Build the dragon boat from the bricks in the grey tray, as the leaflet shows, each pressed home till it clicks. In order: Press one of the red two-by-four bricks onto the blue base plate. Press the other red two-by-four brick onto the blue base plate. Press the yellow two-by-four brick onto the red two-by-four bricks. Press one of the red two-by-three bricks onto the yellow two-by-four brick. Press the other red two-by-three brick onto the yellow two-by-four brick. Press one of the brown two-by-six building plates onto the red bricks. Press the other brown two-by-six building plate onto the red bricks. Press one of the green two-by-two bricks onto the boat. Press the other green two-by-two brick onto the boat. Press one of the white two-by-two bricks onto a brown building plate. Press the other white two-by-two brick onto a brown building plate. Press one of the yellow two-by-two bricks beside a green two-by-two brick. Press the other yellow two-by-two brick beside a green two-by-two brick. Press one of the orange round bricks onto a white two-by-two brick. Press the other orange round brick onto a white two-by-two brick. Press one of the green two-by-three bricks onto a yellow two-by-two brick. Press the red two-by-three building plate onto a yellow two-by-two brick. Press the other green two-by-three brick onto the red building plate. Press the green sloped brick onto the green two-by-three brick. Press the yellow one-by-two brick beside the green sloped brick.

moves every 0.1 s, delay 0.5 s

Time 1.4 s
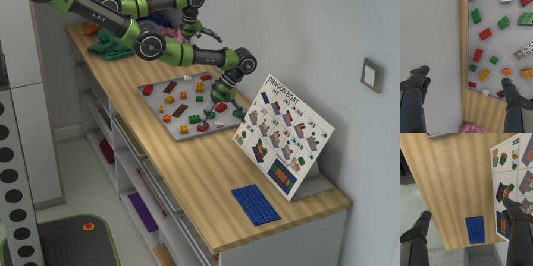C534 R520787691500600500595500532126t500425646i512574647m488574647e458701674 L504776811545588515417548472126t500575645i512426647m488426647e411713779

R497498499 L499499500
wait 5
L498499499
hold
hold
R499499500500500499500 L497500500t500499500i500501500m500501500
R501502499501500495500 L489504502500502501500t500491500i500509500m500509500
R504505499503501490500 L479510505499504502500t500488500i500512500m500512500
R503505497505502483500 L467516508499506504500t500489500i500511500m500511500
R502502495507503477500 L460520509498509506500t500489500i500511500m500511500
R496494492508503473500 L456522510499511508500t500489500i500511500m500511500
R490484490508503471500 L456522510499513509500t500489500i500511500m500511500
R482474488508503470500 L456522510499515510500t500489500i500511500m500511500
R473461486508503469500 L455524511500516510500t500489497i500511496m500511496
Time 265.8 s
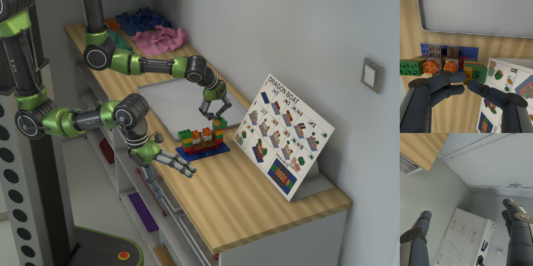C534 R482760570568566469560425473126t500425646i512574647m488574647e380737618 L514803722503600500592497539003t500510629i512491630m488490630e411737725

hold
L498489500t500509500i500491500m500491500
L496479501t500517500i500483500m500483500
L488470501t500519500i500480500m500483500
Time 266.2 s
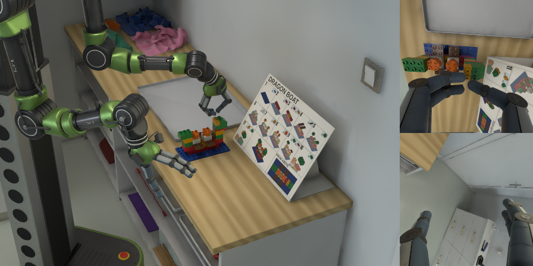C534 R482760570568566469560425473126t500425646i512574647m488574647e380737618 L514799722503600500592497539003t500511629i512491630m488490630e411737725

L478467501t500514500m500486500
L465471502i500492500
L455478502
L448485503
L447490503
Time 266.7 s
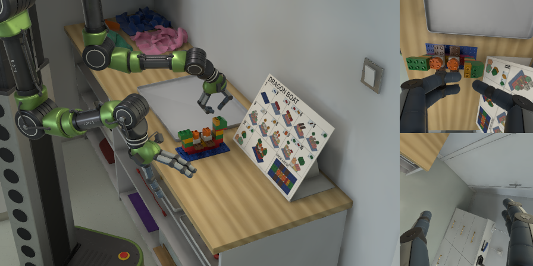C534 R482760570568566469561425473126t500425646i512574647m488574647e380737618 L514794722504600500592497539031t500525629i512477630m488477630e409737725

L453493503
L462495502
L476497501
hold
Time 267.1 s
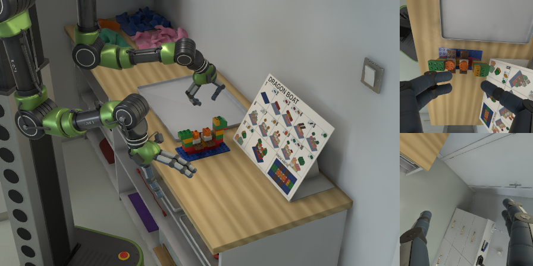C534 R482760570568566469560425473126t500425646i512574647m488574647e380737618 L501786722504600500592496539046t500532629i512469630m488469631e397736727

hold
hold
hold
hold
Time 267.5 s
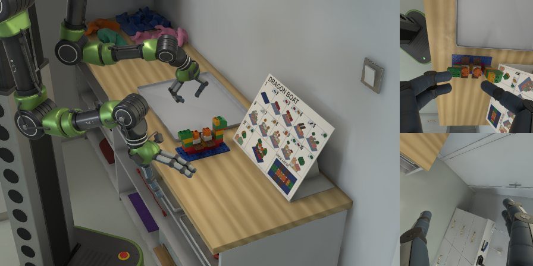C534 R482759570568566469560425473126t500425646i512574647m488574647e380737618 L488784723504600500592497539046t500532629i512469630m488469631e385734729

hold
hold
hold
hold
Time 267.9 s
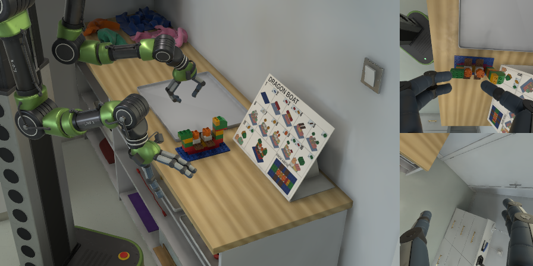C534 R482760570568566469561425473126t500425646i512574647m488574647e380737618 L487784723503600500592497539046t500532629i512469630m488469631e384733729

hold
hold
hold
hold
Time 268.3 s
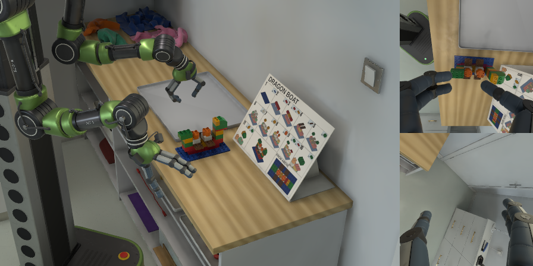C534 R482760570568566469560425473126t500425646i512574647m488574647e380737618 L487784723503600500592497539046t500532629i512469630m488469631e384733729

hold
hold
hold
hold
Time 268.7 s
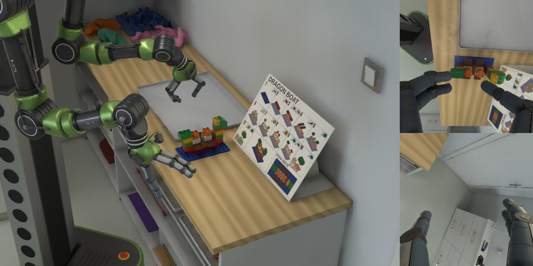C534 R482760570568566469560425473126t500425646i512574647m488574647e380737618 L487784723503600500592497539046t500532629i512469630m488469631e384733729

done
